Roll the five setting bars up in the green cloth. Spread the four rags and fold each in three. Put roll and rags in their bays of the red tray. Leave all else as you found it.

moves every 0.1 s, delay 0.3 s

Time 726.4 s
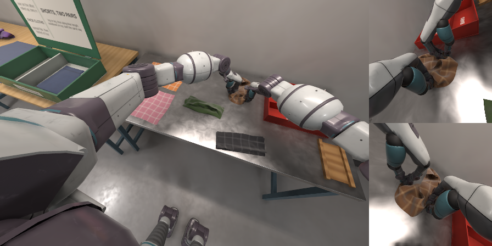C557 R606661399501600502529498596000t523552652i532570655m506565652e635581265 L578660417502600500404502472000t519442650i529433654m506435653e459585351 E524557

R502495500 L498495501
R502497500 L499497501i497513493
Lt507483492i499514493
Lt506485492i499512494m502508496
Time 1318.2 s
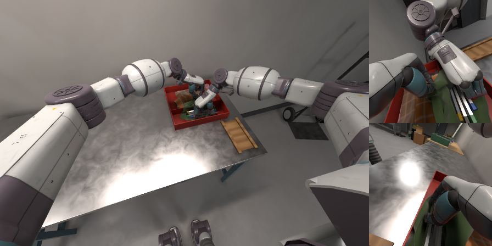C554 R528662377504598480404498472021t521529653i523586655m509555593e624576324 L521646406518598492409513462000t520452651i525434653m508444579e421575315 E486554

hold
hold
hold
hold
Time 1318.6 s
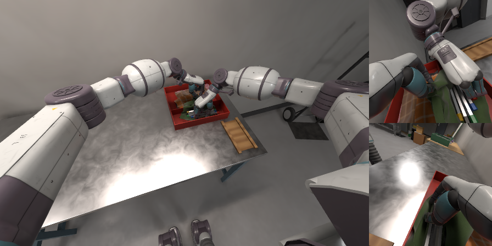C554 R528662377504598480404498472019t521531653i523586655m509555593e624576324 L521646406518598492409513462000t520452651i525434653m508444579e421575315 E486554

Rt499500500
hold
hold
Rt499499500
hold
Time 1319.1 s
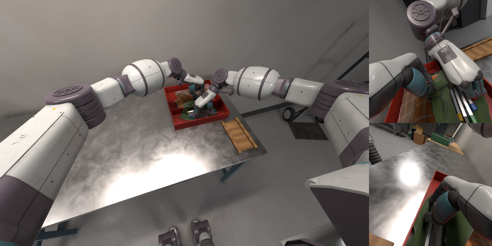C554 R528662377504598480404498472019t521531653i523586655m509555593e624576324 L521647406518598492409513462000t520452651i525434653m508444579e421575315 E486554

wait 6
Rt500499499
hold
hold
hold
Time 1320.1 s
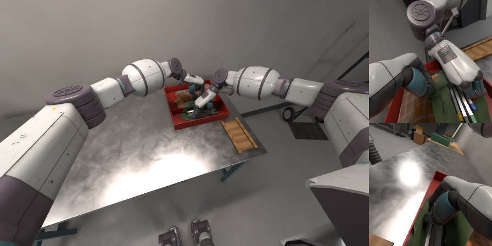C554 R528662377504598480404498472019t521531653i523586655m509555593e624576324 L521647406518598492409513462000t520452651i525434653m508444579e421575315 E486554

hold
Rt499500501
hold
hold
hold
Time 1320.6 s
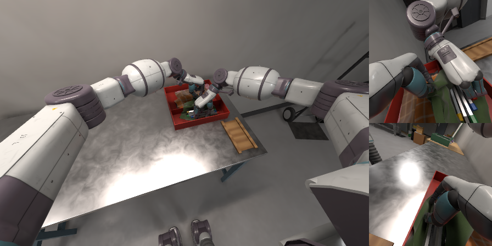C554 R528662377504598479404498472020t522530652i523586655m509555593e624576324 L521647406518598492409513462000t520452651i525434653m508444579e421575315 E486554

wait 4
R499501500
R497501500
R496500499
R496500499
R495500499
